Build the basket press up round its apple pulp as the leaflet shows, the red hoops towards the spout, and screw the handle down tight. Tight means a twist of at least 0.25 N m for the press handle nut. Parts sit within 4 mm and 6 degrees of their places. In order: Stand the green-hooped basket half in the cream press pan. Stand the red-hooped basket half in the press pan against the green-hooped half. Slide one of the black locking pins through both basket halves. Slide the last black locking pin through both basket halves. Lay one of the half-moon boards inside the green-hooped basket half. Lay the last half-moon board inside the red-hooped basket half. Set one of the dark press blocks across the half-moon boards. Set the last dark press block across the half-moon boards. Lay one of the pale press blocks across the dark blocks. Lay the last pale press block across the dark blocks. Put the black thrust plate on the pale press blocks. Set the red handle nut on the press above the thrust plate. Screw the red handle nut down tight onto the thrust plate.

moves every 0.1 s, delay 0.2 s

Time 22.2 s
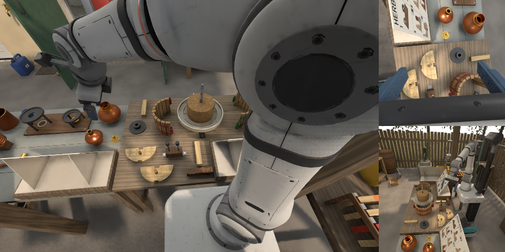C553 R427591345463590525496471596110e523512279 E495553

R502500501
R513501504500503500500
R527502508499507500500
R543503512499511499500
R555505516498513498500
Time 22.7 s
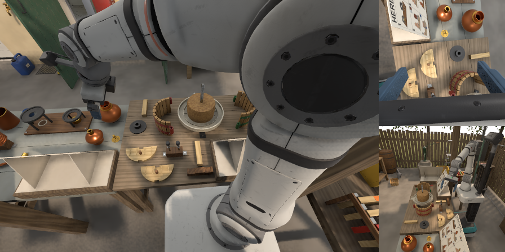C553 R432591346464590526500472596110e526512278 E495553

R562506518497515498500
R564506519497516498500
R564506518496516498500
R565506518496516497500
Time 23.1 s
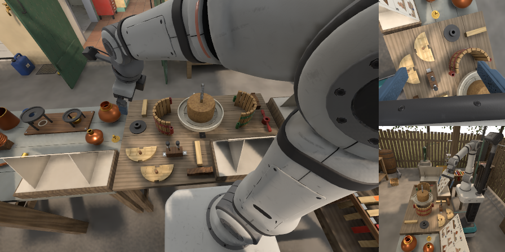C553 R456593354472591529519475595110e534511272 E495553

R565506518495516496500
R565506518495516496500
R565506518495517495500
R566506517494517495500
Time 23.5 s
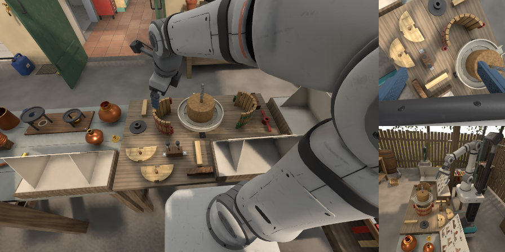C553 R483596361482594528539481590110e537512267 E495553

R565506517494517494500
R566506518493516493500
R566506518493516493500
R566506517493517492500
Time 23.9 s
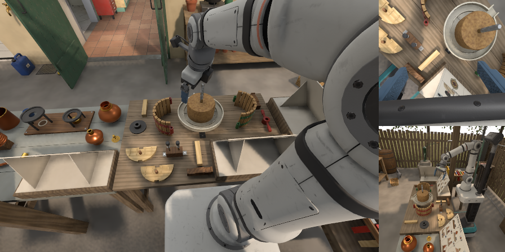C553 R510598369494597523558485580110e535511270 E495553

R566506516493517491500
R566506516492517490500
R566506517491518490500
R566505517492517489500
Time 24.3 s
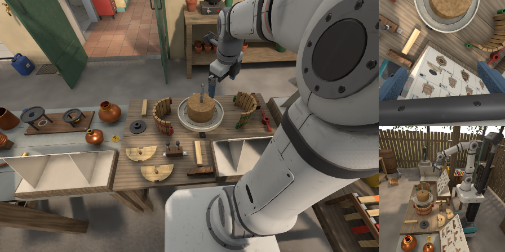C553 R537601375509599511574486565110e535512281 E495553

R564505515492516488500
R559504513492515488500
R545503511494512490500
R531502508496508492500
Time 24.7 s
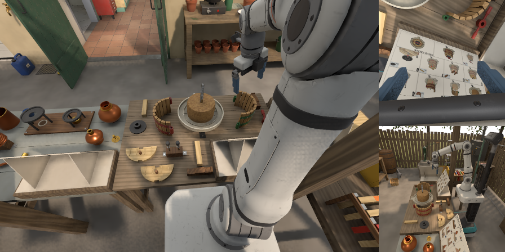C553 R563603382524597496585481549110e538515297 E495553

R516500503
R506500501499501498500
hold
hold
